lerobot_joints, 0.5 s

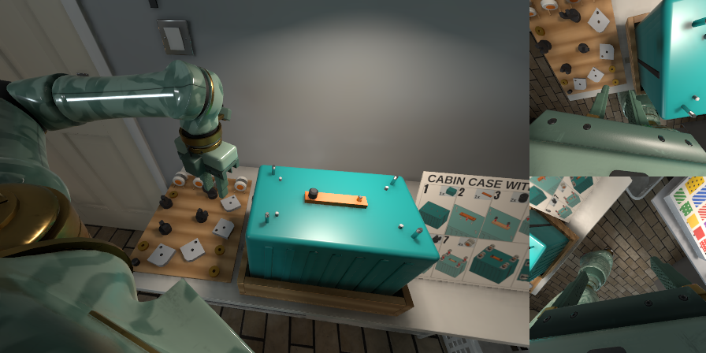R joints 117 -23 67 96 -2 159 28, 415 -390 501, 0 0 -100, 0 -100 0, 110. L joints 88 83 -74 140 132 -116 -78, 321 324 279, 1 0 -100, 11 -99 0, 31. Torso joints 306. Base. Head 38 45. Camera 143 50 624, 56 43 -71, 61 -79 0
{"right_j1.pos": 116.9, "right_j2.pos": -22.9, "right_j3.pos": 67.2, "right_j4.pos": 95.8, "right_j5.pos": -2.1, "right_j6.pos": 159.2, "right_j7.pos": 28.4, "right_grip.pos": 100, "left_j1.pos": 88.1, "left_j2.pos": 83.2, "left_j3.pos": -73.7, "left_j4.pos": 140.0, "left_j5.pos": 132.3, "left_j6.pos": -116.1, "left_j7.pos": -78.4, "left_grip.pos": 28, "t1.pos": 305.8, "forward.pos": 0.0, "left.pos": 0.0, "turn_left.pos": 0.0, "pan.pos": 37.9, "tilt.pos": 45.0}

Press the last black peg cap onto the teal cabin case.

{"right_j1.pos": 116.8, "right_j2.pos": -22.9, "right_j3.pos": 67.1, "right_j4.pos": 95.9, "right_j5.pos": -2.1, "right_j6.pos": 159.1, "right_j7.pos": 28.4, "right_grip.pos": 100, "left_j1.pos": 77.8, "left_j2.pos": 106.8, "left_j3.pos": -85.7, "left_j4.pos": 142.5, "left_j5.pos": 107.8, "left_j6.pos": -90.2, "left_j7.pos": -106.6, "left_grip.pos": 28, "t1.pos": 305.8, "forward.pos": 0.1, "left.pos": -0.2, "turn_left.pos": 0.0, "pan.pos": 37.9, "tilt.pos": 45.0}
